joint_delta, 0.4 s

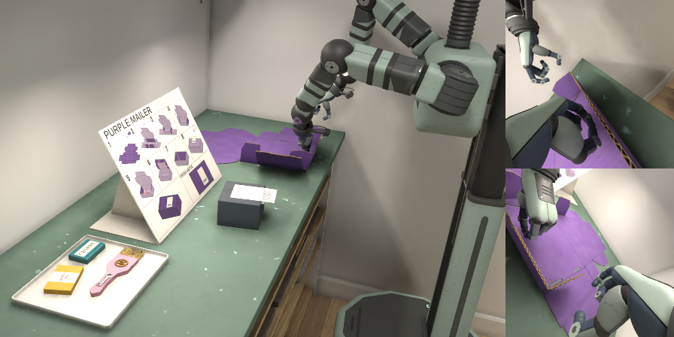R joints 129 8 -29 126 -40 25 -40, 441 -290 86, 0 1 -100, 98 21 1, 30, tips 13 10 91, 13 69 91, 5 37 63, -8 34 55. L joints 103 -7 33 82 -6 -14 -76, 447 -110 20, -1 0 -100, 1 100 0, 0, tips 14 -33 90, 17 -43 91, 5 -37 53, -9 -36 48. Torso joints 742. Base. Camera 269 1548 699, 19 -89 -41, -97 -24 7

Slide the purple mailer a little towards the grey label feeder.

R494497504489505496511500t500500500i500500500m500500500r500501500 L492499498485499489499500t501499499i500501499m500500503r500501503 B523500500
